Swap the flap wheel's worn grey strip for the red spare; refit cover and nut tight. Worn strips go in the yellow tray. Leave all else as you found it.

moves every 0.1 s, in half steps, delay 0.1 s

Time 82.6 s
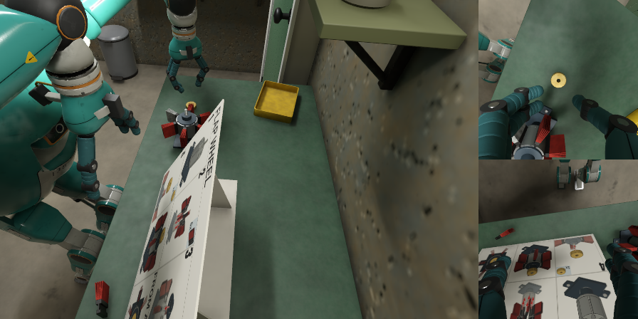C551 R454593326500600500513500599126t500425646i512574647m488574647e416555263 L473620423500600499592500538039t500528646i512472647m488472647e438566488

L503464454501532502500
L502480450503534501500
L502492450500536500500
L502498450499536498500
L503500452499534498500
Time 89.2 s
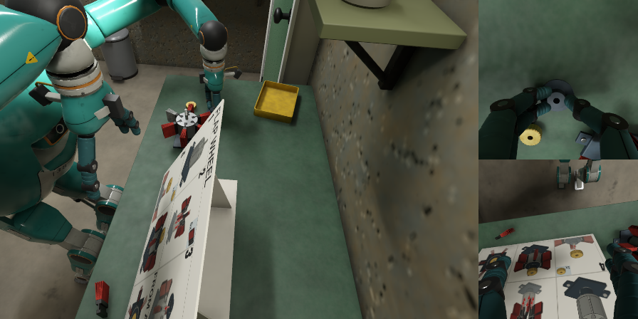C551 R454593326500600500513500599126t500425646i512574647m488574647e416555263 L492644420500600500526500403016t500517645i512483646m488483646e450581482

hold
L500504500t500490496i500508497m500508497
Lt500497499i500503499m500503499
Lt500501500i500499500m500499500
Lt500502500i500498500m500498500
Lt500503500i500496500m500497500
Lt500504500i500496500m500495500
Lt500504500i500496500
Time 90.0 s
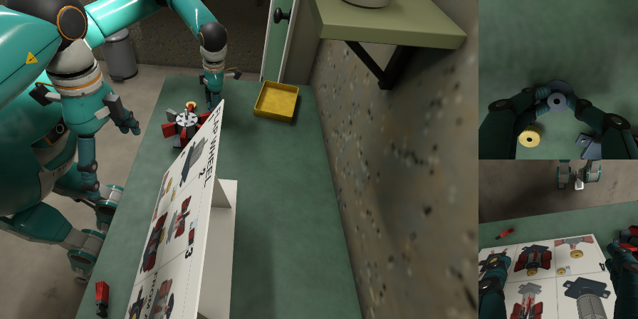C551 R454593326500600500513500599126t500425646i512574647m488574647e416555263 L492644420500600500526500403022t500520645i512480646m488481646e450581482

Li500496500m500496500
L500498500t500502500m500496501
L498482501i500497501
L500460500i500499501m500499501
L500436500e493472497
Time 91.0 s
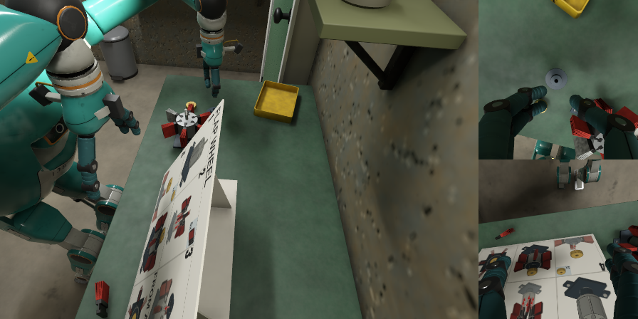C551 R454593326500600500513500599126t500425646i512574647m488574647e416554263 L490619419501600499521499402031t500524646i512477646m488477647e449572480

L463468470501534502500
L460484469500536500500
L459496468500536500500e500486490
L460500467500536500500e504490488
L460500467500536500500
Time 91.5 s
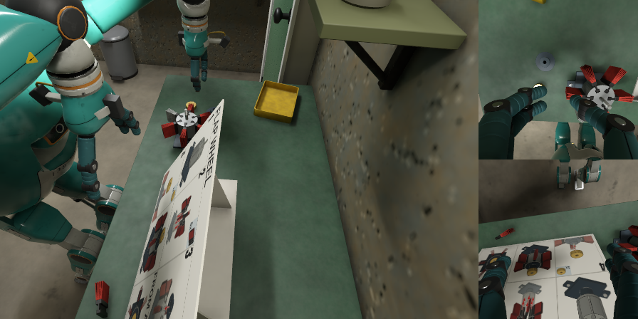C551 R454593326500600500513500599126t500425646i512574647m488574647e416555263 L480613410500600500488500401031t500524646i512477646m488477647e450569476

L459500468500536500500
L459500468500536500500
L461502468500534500500
L461504468500534500500
L464510472501532502500
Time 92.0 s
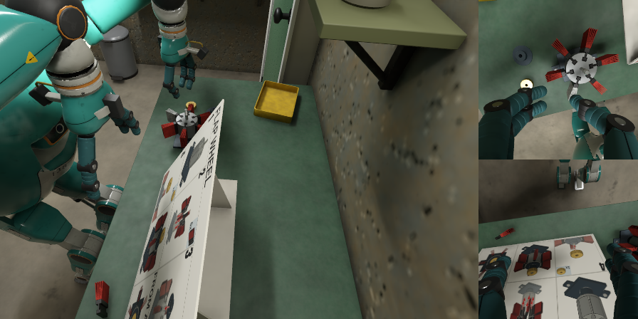C551 R454593326500600500513500599126t500425646i512574647m488574647e416555263 L469613401501600500456501410031t500524646i512477646m488477647e452568472

L474522479499524503500
L487530487498514501500
L494520495e500500500
hold
hold
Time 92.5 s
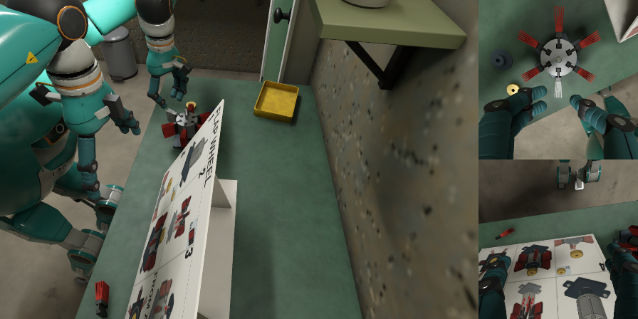C551 R454593326500600500513500599126t500425646i512574647m488574647e416555263 L464618397500600500443500418031t500524646i512477646m488477647e454569470

hold
hold
hold
L503516501t500498499i500501500m500501500
L503532501t500493498i500504499m500505499
L503538501t500497500i500501500m500502500
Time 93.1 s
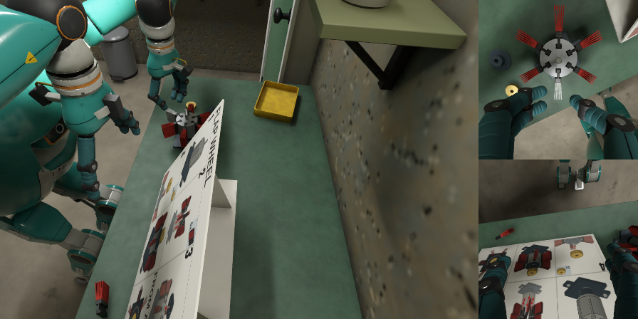C551 R454593326500600500513500599126t500425646i512574647m488574647e416555263 L464622397500600500443500418025t500521645i512478646m488479646e454570471

L503536501t500494499i500505499m500505499
L500532500t500502501i500500501m500499501
L500528500
L500518500
Lm500499500
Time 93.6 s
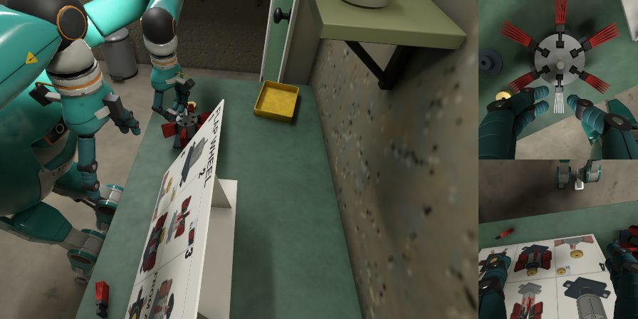C551 R454593326500600500513500599126t500425646i512574647m488574647e416555263 L464629397500600500443500418025t500521645i512479647m488479647e455574471

hold
Lt500496500i500505500m500505500
Lt500495500i500506500
Lt500495500i500506500m500505500
Lt500495500i500506500m500506500
Lt500495500i500506500m500506500
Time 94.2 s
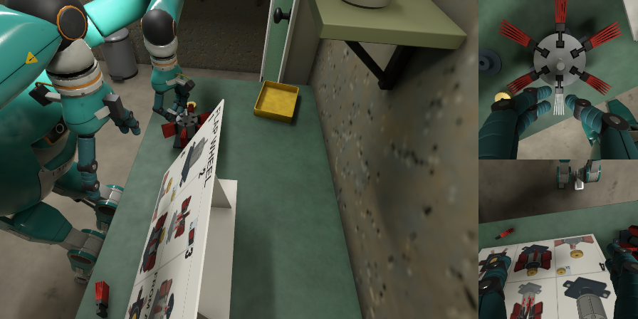C551 R454593326500600500513500599126t500425646i512574647m488574647e416555263 L464629397500600500443500418016t500517645i512484647m488484647e455574471

Lt500495500i500506500m500506500
Lt500495500i500506499m500506499
Lt500498499i500503499m500503499
Lt500493496i500506497m500506497
Lt500488494i500509496m500509496
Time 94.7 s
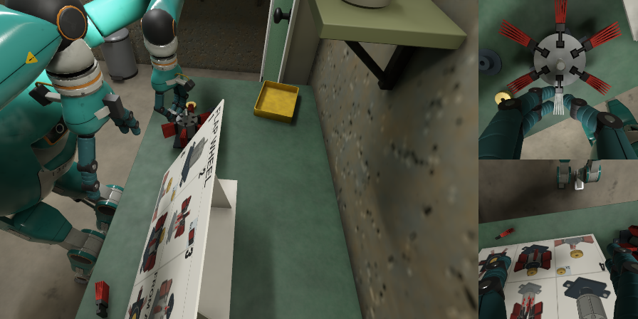C551 R454593326500600500513500599126t500425646i512574647m488574647e416555263 L464629397500600500443500418008t500514646i512489647m488488647e455574471

Lt500486494i500510496m500510496
hold
hold
L500486500t500488495m500510496
L500474500i500510496
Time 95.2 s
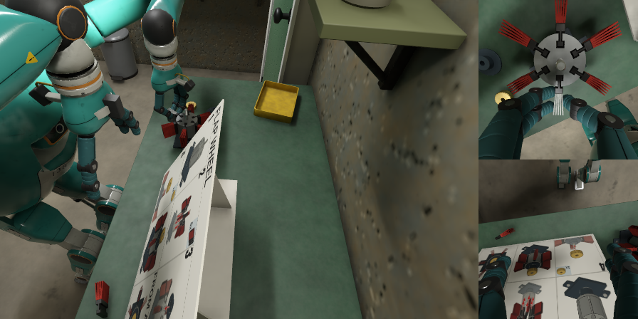C551 R454593326500600500513500599126t500425646i512574647m488574647e416555263 L464629397500600500443500418006t500513645i512490647m488489647e455574471

L499466498
L499464498
L500464500
L500462500
L500454500e492476496
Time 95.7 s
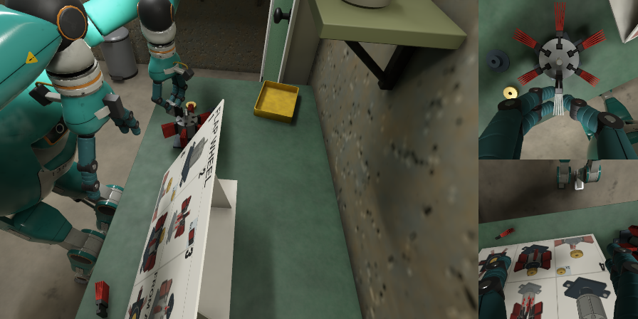C551 R454593326500600500513500599126t500425646i512574647m488574647e416555263 L464620397500600500443500418006t500513645i512490647m488489647e454570470

L504448502
L514456507500496500500
L527472515500492500500
L550486527500486500500
L568496536500482500500
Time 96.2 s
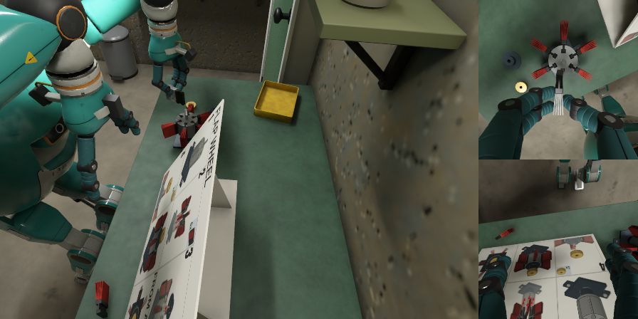C551 R454593326500600500513500599126t500425646i512574647m488574647e416554263 L469609400500600500446500416006t500513645i512490647m488489647e453567471

L581502541500478500500
L589502546502476499500
L592500546502476499500e503504498
L592500546500476500500e505504494
L592500546500476500500e508506490
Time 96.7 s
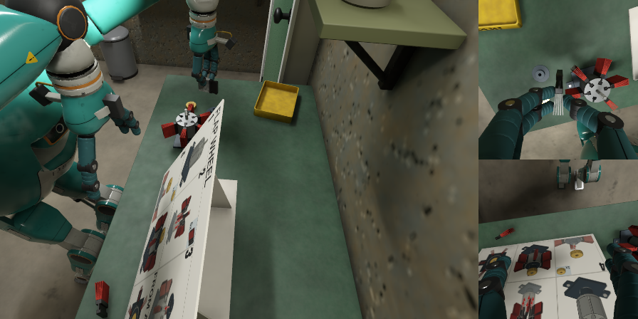C551 R454593326500600500513500599126t500425646i512574647m488574647e416555263 L492609412500600500466500406006t500513645i512490647m488489647e453570472

L592500546502474499500
L592500546501474497500
L592500546501476497500
L592500546501476497500
L590500543502476499500
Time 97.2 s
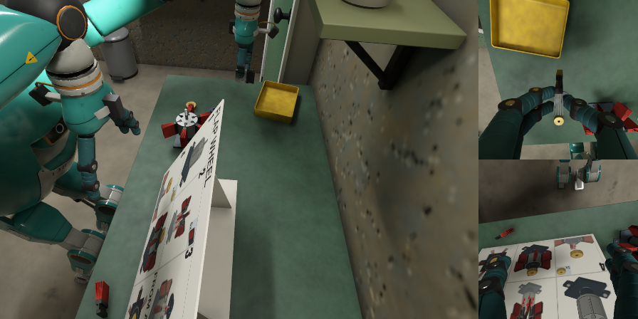C551 R454593326500600500513500599126t500425646i512574647m488574647e416555263 L517609425499600499489499401006t500513645i512490647m488489647e459572463

L580508540502478499500
L569516533501482497500
L558530528501486497500
L546548522502488499500
L531558513502492499500
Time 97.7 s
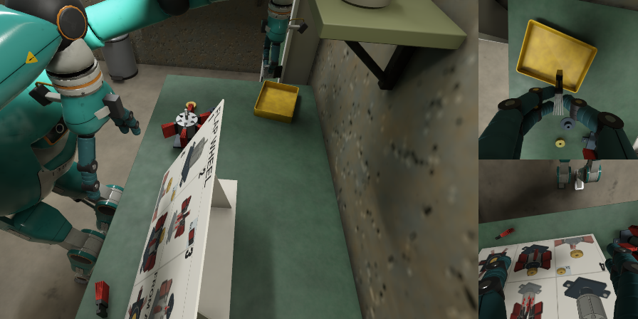C551 R454593326500600500513500599126t500425646i512574647m488574647e416555263 L536614435499600499507499400006t500513645i512490647m488489647e466576445

L516556506501496497500
L508540502
L503516501
hold
hold
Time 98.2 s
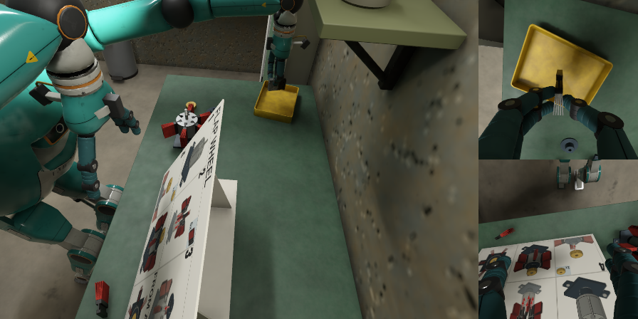C551 R454593326500600500513500599126t500425646i512574647m488574647e416555263 L539624436500600500510500400006t500513645i512490647m488489647e466580447

hold
hold
L499514496
L499528491
L499538491
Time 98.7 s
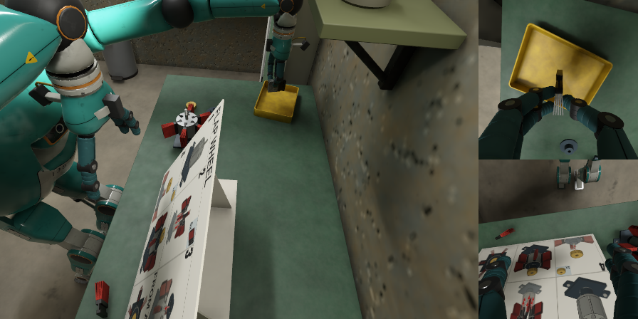C551 R454593326500600500513500599126t500425646i512574647m488574647e416555263 L539627435500600500510500400006t500513645i512490647m488489647e466582448

L497540492
L498536494
L499528496
L501524497
L500524500t500491496i500507497m500508497
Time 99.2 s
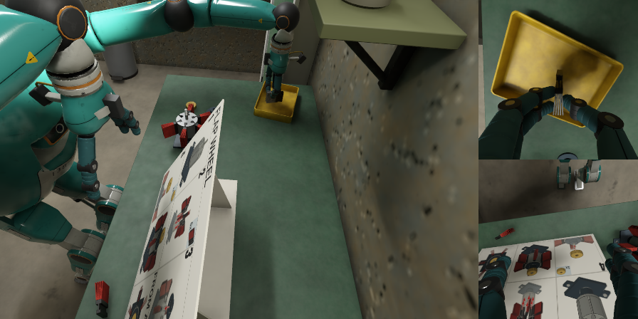C551 R454593326500600500513500599126t500425646i512574647m488574647e416555263 L539637434500600500510500400006t500513645i512490647m488489647e466586452

Lt500497499i500503499m500503499
L500504500t500501500i500499500m500499500
Lt500502500i500498500m500498500
Lt500503500i500496500m500497500
Lt500504500i500496500m500496500
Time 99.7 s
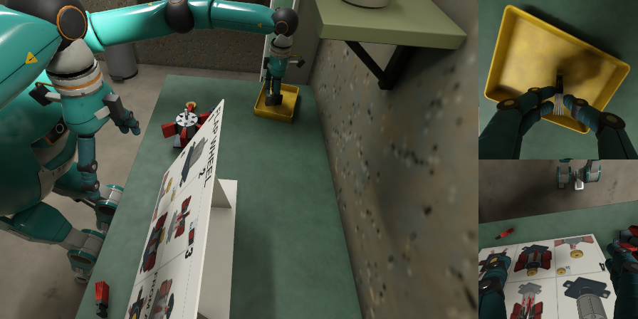C551 R454593326500600500513500599126t500425646i512574647m488574647e416555263 L539638434500600500510500400012t500516645i512487647m488486647e467587452

Lt500508500i500491500m500492500
Lt500505500
hold
Lt500501500
hold
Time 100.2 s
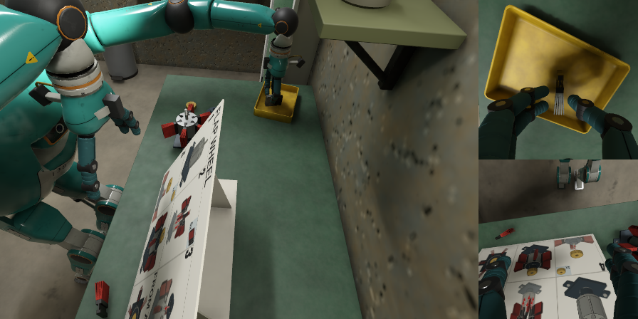C551 R454593326500600500513500599126t500425646i512574647m488574647e416555263 L539638434500600500510500400026t500522645i512479647m488479647e466587452

hold
R499504488500484500500t500508500i500492500m500492500 L500482500
R496508476500468500500t500512500i500488500m500488500 L500460500t500504500i500497500m500497500
R494512470500462500500t500511500i500489500m500489500 L499440498i500496500m500496500
R495512472500462500500t500509499i500490499m500490499 L496430498
R496510473500464500500t500507500i500489500m500489500 L487438499
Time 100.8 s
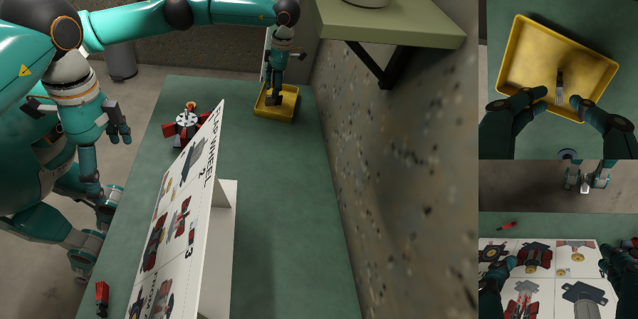C551 R453595321500600500490500599107t500437646i512562647m488562647e414558259 L539628434500600500509499400032t500525646i512476647m488476647e466581449

R496510473500464500500t500506500i500489500m500489500 L476456497
R494510473500462500500t500506500i500488500m500488500 L458476492
R494510473500462500500t500507500i500489500m500489500e482510484 L443490488
R495510472498464501500t500507500i500489500m500489500 L443498491e473488564
R495510472498464501500t500508500i500488500m500488500 L454500493
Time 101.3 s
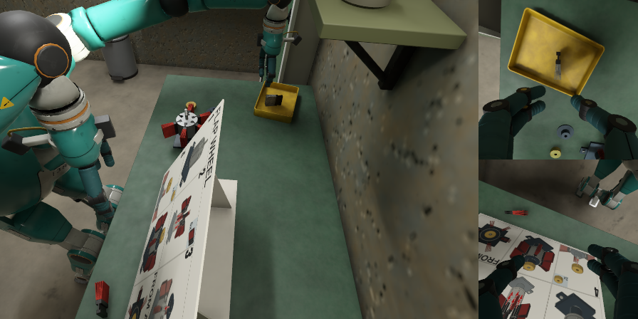C551 R452598314500600501456500590081t500447646i512545647m488545647e410562254 L528620432501600500509500400034t500526646i512475647m488475647e461577463

R496512473500462500500t500508500i500488500m500488500 L472500495
R496512473500462500500t500509500i500488500m500488500
R495510472500462500500t500509500i500488500m500488500
R495508472500464500500t500509500i500489500m500489500
R496510473500464500500t500512500i500494500m500494500
